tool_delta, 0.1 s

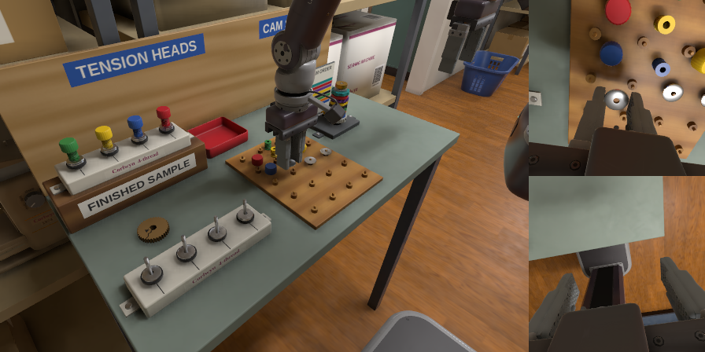R 423 243 718, 0 100 0, 74 0 67, 94. L 55 392 556, 1 100 0, 75 -1 66, 27. Base. Camera 454, 0 62 78, 100 -1 0

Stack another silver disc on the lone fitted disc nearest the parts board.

R500500500500500500500 L489454481500499500493 B500500500
